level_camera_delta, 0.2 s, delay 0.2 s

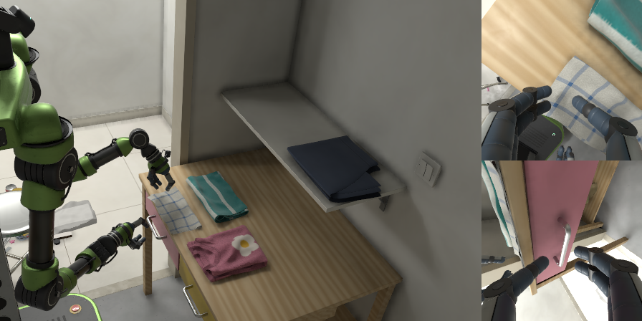R -231 1392 1437, 49 52 70, -32 85 -41, 34, tips 0 -26 146, 12 25 147, -12 25 147. L -180 1302 1614, 13 98 13, 88 -6 -47, 28, tips 0 23 145, 12 -22 146, -12 -22 147. Base. Camera 2104, 6 58 81, 99 -10 0

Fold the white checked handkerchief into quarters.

R489513522503513497499t500501500i500499500m500500500 L510506503499531512499t500499500i500501500m500501500 B500500500
